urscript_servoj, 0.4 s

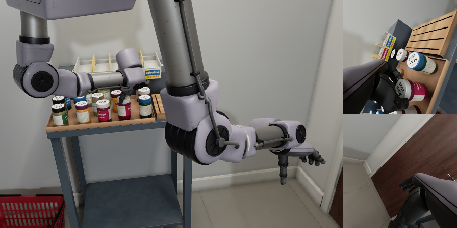R joints 3 6 72 164 28 -166, 514 -245 791, 18 -21 -96, 98 -6 20, 96, tips 15 -12 123, 26 105 124, 5 106 125, -16 106 122, -40 102 103. L joints -18 -1 99 -45 -69 43, 308 382 879, -27 32 -91, -76 -65 0, 42, tips 14 -19 124, 23 -76 125, 5 -75 125, -11 -40 63, -27 -38 57. Torso joints 610. Base. Camera -239 -592 1365, 56 69 -45, 77 -63 -2
servoj([0.0525, 0.1040, 1.2560, 2.8698, 0.4884, -2.9047]) # right
rq_move(0) # right
set_thumb([0.015, -0.012, 0.123]) # right
set_index([0.026, 0.105, 0.124]) # right
set_middle([0.005, 0.106, 0.125]) # right
set_ring([-0.016, 0.106, 0.122]) # right
set_little([-0.040, 0.102, 0.103]) # right
servoj([-0.3073, -0.0182, 1.7289, -0.7796, -1.2121, 0.7536]) # left
rq_move(144) # left
set_thumb([0.014, -0.019, 0.124]) # left
set_index([0.023, -0.076, 0.125]) # left
set_middle([0.005, -0.075, 0.125]) # left
set_ring([-0.011, -0.040, 0.063]) # left
set_little([-0.027, -0.038, 0.057]) # left
set_torso([0.610])
set_base([0.000, 0.000, 0.0000])

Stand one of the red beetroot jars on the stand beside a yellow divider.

servoj([-0.3255, -0.0261, 1.9669, -0.7284, -1.3392, 0.5562]) # left
rq_move(183) # left
set_thumb([0.017, -0.036, 0.121]) # left
set_index([0.022, -0.066, 0.124]) # left
set_middle([0.005, -0.067, 0.123]) # left
set_ring([-0.011, -0.040, 0.058]) # left
set_little([-0.027, -0.038, 0.054]) # left
set_base([0.000, 0.000, -0.0005])
